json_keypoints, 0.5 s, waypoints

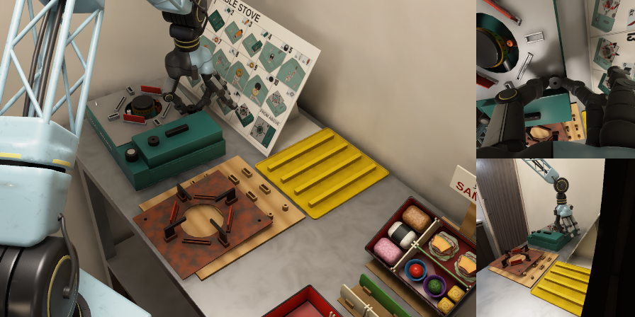R 774 285 95, 1 0 -100, 79 -62 1, 21, tips 0 -24 175, 30 102 173, 0 20 177, -30 104 173. Camera -116 -457 969, 61 41 -68, 56 -83 1
{"arm": {"points": [773.7, 284.9, 215.0, 758.1, 297.2, 94.9, 790.5, 271.9, 95.2], "thumb": [0.0, -24.3, 175.3], "index": [30.3, 102.2, 173.2], "middle": [0.0, 20.1, 177.3], "ring": [-30.3, 104.1, 172.8]}}

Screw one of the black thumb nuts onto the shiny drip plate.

{"arm": {"points": [773.8, 285.1, 215.3, 753.3, 292.7, 95.1, 795.5, 277.0, 95.4], "thumb": [0.0, -25.4, 175.4], "index": [30.3, 102.7, 172.6], "middle": [0.0, 22.4, 177.9], "ring": [-30.3, 100.7, 174.8]}}
